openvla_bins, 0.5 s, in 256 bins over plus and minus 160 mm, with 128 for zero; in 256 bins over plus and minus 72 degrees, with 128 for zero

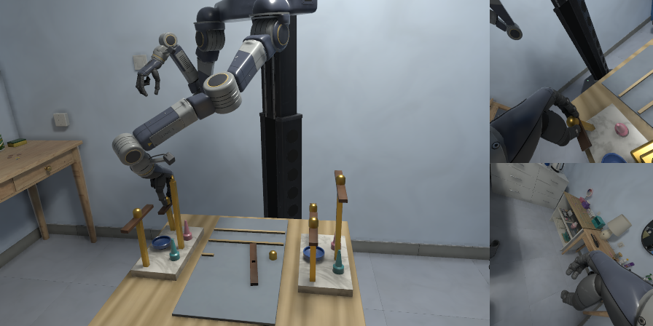R -408 -306 1518, 5 94 35, -84 23 -49, 30, tips 15 24 125, 24 70 126, 7 69 125, -10 40 66, -21 39 59. L -243 114 1102, 11 93 35, -27 37 -89, 14, tips 15 -29 124, 24 -56 126, 6 -61 125, -10 -43 56, -22 -41 51. Base. Camera 605, -5 -94 -34

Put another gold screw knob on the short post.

128 128 128 128 128 128 81 128 128 128 128 128 128 128 128 128 128 128 128 128 128 128 130 126 129 125 98 122 70 129 136 129 128 119 129 128 121 129 128 128 129 128 128 129 128 128 128
